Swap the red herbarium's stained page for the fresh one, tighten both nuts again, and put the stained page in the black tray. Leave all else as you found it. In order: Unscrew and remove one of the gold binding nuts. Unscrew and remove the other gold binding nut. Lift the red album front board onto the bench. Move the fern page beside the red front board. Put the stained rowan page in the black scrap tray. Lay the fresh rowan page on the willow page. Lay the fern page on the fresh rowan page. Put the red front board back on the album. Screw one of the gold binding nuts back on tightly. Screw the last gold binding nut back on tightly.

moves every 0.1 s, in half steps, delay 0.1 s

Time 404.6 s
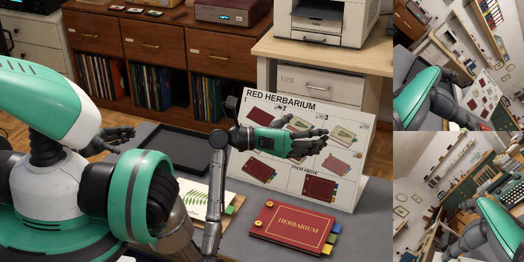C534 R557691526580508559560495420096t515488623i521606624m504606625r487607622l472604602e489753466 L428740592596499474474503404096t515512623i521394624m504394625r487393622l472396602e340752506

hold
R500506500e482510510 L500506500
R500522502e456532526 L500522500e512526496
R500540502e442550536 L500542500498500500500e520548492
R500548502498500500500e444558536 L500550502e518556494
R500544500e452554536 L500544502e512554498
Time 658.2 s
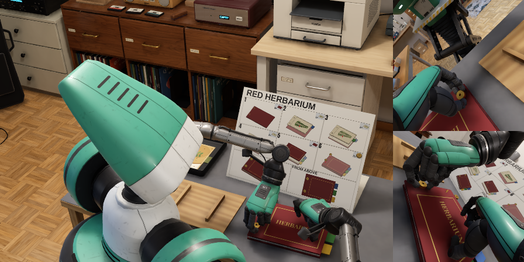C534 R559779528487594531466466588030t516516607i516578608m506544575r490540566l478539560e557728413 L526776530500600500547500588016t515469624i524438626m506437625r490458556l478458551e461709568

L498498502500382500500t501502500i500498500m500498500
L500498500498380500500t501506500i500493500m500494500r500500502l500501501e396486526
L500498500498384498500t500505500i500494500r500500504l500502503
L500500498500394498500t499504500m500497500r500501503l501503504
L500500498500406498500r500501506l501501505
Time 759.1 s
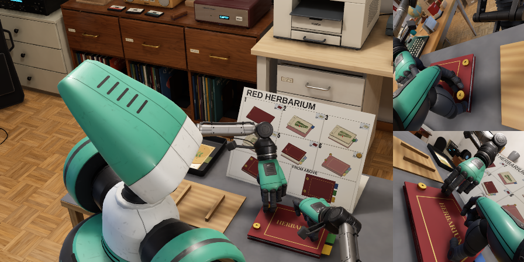C534 R559778528487594531466466588034t516512609i516578608m506544575r490540566l478539560e558728413 L536775551500600500487500599023t515472625i524435625m506434626r490460566l479461559e455718568

Lt500496500i500504500m500506500
Lt500498500i500501500m500502500
Lt500494498i499504499m500503498r500500499
Lt501487495i498507497m500506496r500500497l500500498
L502502502500502500500t502481493i498510496m500509495l501500497
L502500502500526500500r500500497
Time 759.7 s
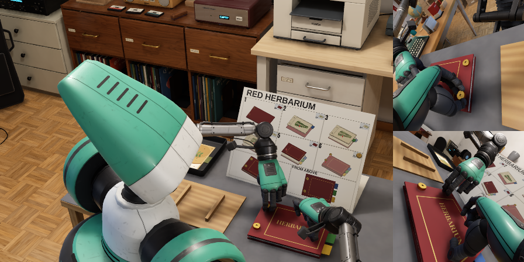C534 R559778528487594531466466588034t516512609i516578608m506544575r490540566l478539560e558728413 L536776551500600500487500599014t515467624i524439625m506438625r490460564l479461558e455718568

L502500500500556500500i498510497m500509496r500500497l501499497
L502500500502576500500
Rt501495499 L502500500502582500500t499485495m500508497r500500497l500499498
L500500502502582502500t497483494r500499497l500500498
L500500502500580502500i499511496l500500498e562482468
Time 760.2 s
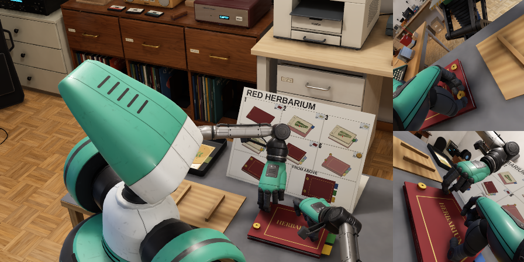C534 R559778528487594531466466588034t516512609i516578608m506544575r490540566l478539560e558728413 L536776551500600500546500589012t519466624i523440625m506438625r490460560l479460554e470717561

L502500500500556502500m500509497r500499497l500499498
L504500500t494484494i499508497l500499498
L504500500502506500500i499505499m500511496r500499498
hold
Rt501495499 Lt493486495m500512495r499499499l500499499
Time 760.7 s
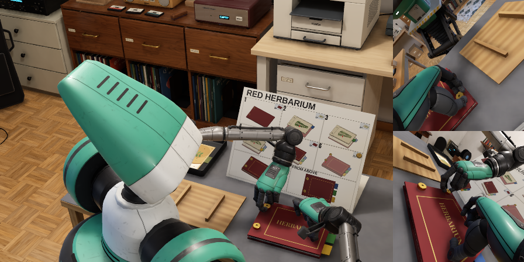C534 R559778528487594531466466588034t516512608i516578608m506544575r490540566l478539560e558728413 L535775551500600500567500574009t519464623i524443625m506437626r490458556l478459551e475715558

Lt494489496i499504498m499510495
L506504498500496500500t498497499i500502499m500505498r500499500
L504508498498490500500t501503501i500499500m500499500r501500500l500501501
L504508496498458498500t501504501i500497501
L504508498500418498500t500505501i500497501m500498500
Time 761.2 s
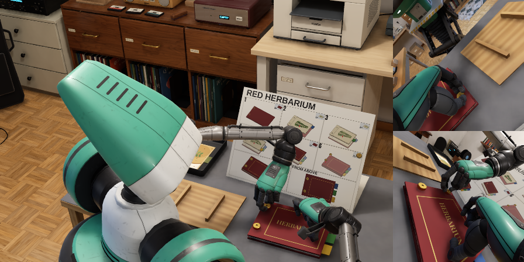C534 R559778528487594531466466588034t516512608i516578608m506544575r490540566l478539560e558728413 L536775551500600500559500581009t520463622i524442624m507436626r491458556l478459551e473715559

L502508500500392500500t499505501i500497501m500498500e414516542
L502508500498386500500t499507501i500494500m500496500r500501501e400512544
L504504498498386498500t498509501i500491500m500495500r499501502l501502502e392508540
L502500498498388498500t497508501i499490500m500497500r499502506l501501505
L502498498498420498500t497504501i500494501m500497500l501501505
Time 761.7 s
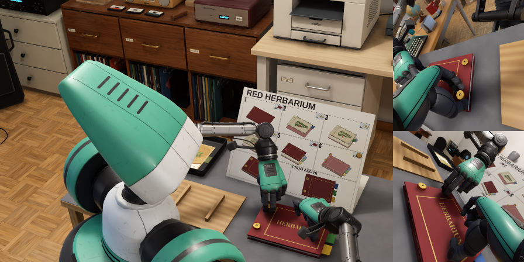C534 R559778528487594531466466588034t516512608i516578608m506544575r490540566l478539560e558728413 L536776551499600501469499595028t517474624i524432625m507430626r490459559l478461554e450718570

L502500500498462498500t498502500i500499500
L504500500498490498500m500500499r500500502l500500502
L502500500r500500502l500500502
Lm500501500r500500502
Lr500500502l500500502
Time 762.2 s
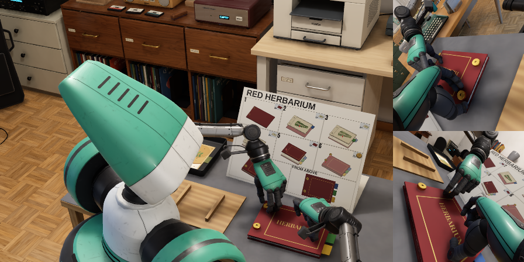C534 R559778528487594531466466588034t516512608i516578608m506544575r490540566l478539560e558728413 L536775551500600500453500589030t516476624i524430625m507430625r490460564l478461558e445718571

Li500501500r500500502
Lt499494500i500506500m500506500l501500501
Lt499489500i500511500m500511500
L502502500t500496500i500503500m500503500
Lt501493498i499503499m499503498r500500499l500500499
Lt502486495i498505497m499506496r500500497l500500497
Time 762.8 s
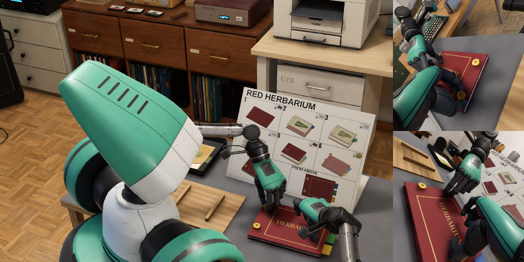C534 R559778528487594531466466588034t516512608i516578608m506544575r490540566l478539560e558728413 L536776551500600500453500588018t515469624i524437625m507436626r490460566l479461560e445718571

Lt502481493i498509497m499509496
Lt501488496i499506498m500506498r500500497l501500497
Li499507498r500500497l501499497
hold
L502500500500502500500t500488496m500506498r500500497l500500498
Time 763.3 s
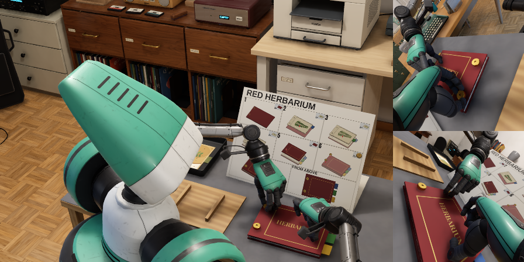C534 R559778528487594531466466588034t516512608i516578608m506544575r490540566l478539560e558728413 L536776551500600500453500588014t515467623i523438624m506438624r490460561l479460555e445718571

L502500500500536500500r500499497l500500498
L502500500500580500500
L502500500500608502500r500499498l500499498e604496468
L502500500502614502500t498486496m500506498r500499498
L502500500502616502500t497484495i499508498m500508497
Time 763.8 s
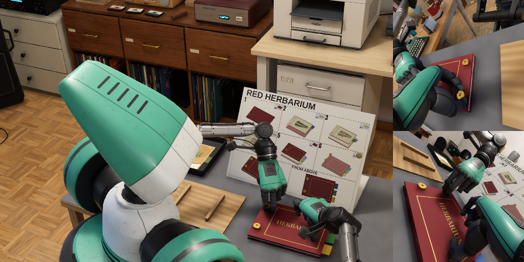C534 R559778528487594531466466588034t516512608i516578608m506544575r490540566l478539560e558728413 L536776551500600500507500600014t518467623i523438624m506438624r490459558l478460552e463718565

L502500500502614502500t497482494i499510497m500508497r500499499l500499499e592480454
L502498500502580502500t496481493i499510497r500499499
hold
L502500500500508502500t493482493m500509496r499499499
hold
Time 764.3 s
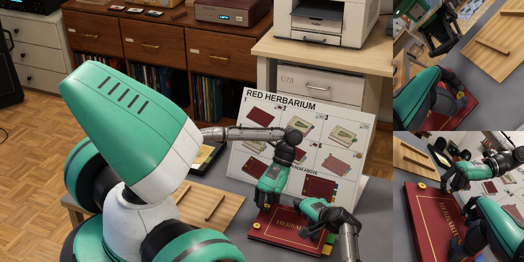C534 R559778528487594531466466588034t516512608i516578608m506544575r490540566l478539560e558728413 L536776551500600500567500575012t520466623i523439624m506438625r490458556l478458551e475715558

hold
Lt495485495i499506498m500508497
Lt497494498i500503499m500503499
Lt500501500i500499500m500499500
Li500499500
Lt499502500i500498500m500498500
Lt499502500i500498500m500498500
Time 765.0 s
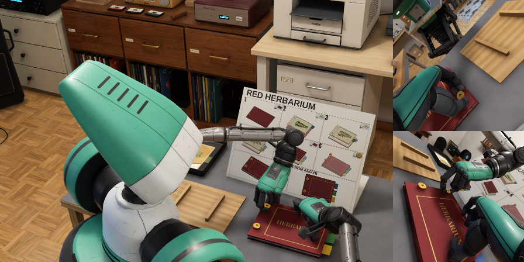C534 R559778528487594531466466588034t516512608i516578608m506544575r490540566l478539560e558728413 L536776550500600500567501574016t521468624i524437625m505437625r490457556l478458551e476715558

Lt498505500i500496500m500495500r500500501
Lt496509500i500493500m500493500r500501502l500500503
Lm501494500r500502506l500501504
Rt500495499 Lt497505501i500496501r500501504l501503504
Li500498501r500501506l501502505
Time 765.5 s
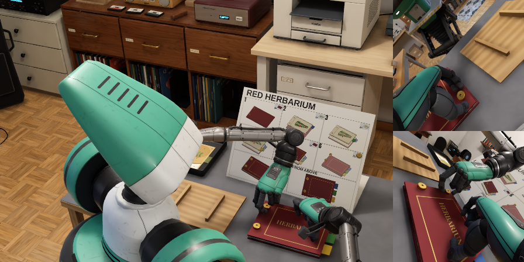C534 R559778528487594531466466588034t516512608i516578608m506544575r490540566l478539560e558728413 L536776550500600500567500574033t517477624i524430625m506429625r490459560l478460555e476715558

R500508496 L500486500l500500503
R502498496 L500466500500498500500t499500500r500500504l500500503
R502484496 L496450500498488500500
R500470496 L490444496492472500500r500500502
R500458494t500504499 L484448492488454500500l501500501
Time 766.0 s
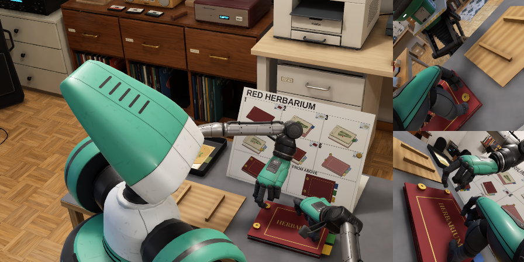C534 R560775527486594531467466588038t516508609i516578608m506544575r490540566l478539560e558727411 L535767550500600498560502580034t515478624i524429626m506429625r490460565l478461559e472713561

R504454490t500507499 L478460490484442498500e430500536
R512454480t500507499 L474470490482434500500e414504538
R516454470t500504499 L474472490480430500500e404506536
R520456460t500502499 L472474488480430500500
R522454458 L474472488480430498500
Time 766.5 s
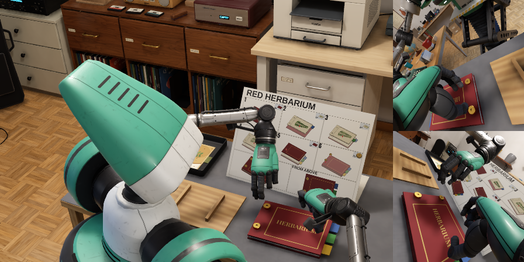C534 R563764521486594532467466588030t516515607i516578608m506544575r490540566l478539560e560722405 L530758547505599485508515599034t515478624i524429626m506429625r490460566l479461560e451714570

R522456458 L472472488480430498500
R520458460e504476468 L472472488480430498500
R518462464 L472474488480432500500
R516466468 L474476486480434500500
R514476476 L478480488484444498500
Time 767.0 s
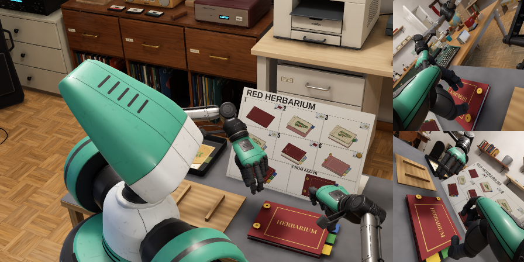C534 R567753512486594532467466588030t516516607i516578608m506544575r490540566l478539560e561717396 L523751544517595476451530582034t515478624i524429626m506429625r490460566l479461560e423711573

R510480482 L484484492488458498500
R506488490 L490490496492476498500
L496496498496490500500
hold
hold
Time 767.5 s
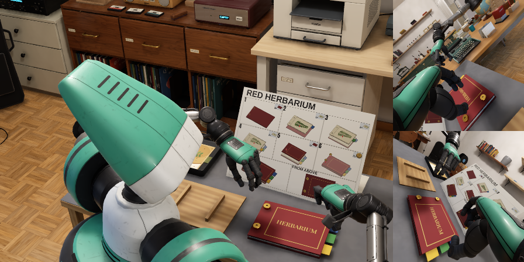C534 R569751509486594532467466588030t516516607i516578608m506544575r490540566l478539560e561716395 L521748543523594475436534568034t515478624i524429626m506429625r490460566l479461560e414707572

hold
hold
hold
hold
hold
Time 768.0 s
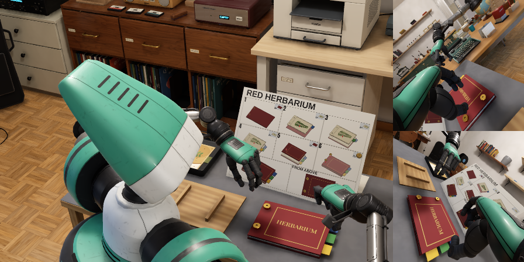C534 R569751509486594531467466588030t516516607i516578608m506544575r490540566l478539560e561716395 L521748543523594475436534569034t515478624i524429626m506429625r490460566l479461560e414707572

hold
hold
hold
hold
hold
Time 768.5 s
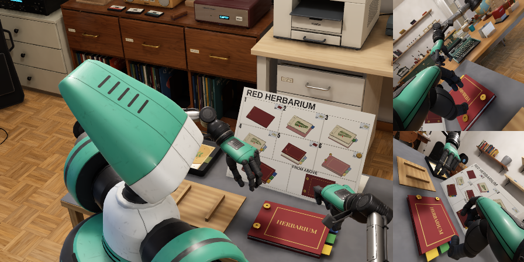C534 R569751509486594531467466588030t516516607i516578608m506544575r490540566l478539560e561716395 L521748543523594475436534569034t515478624i524429626m506429625r490460566l479461560e414707572

done
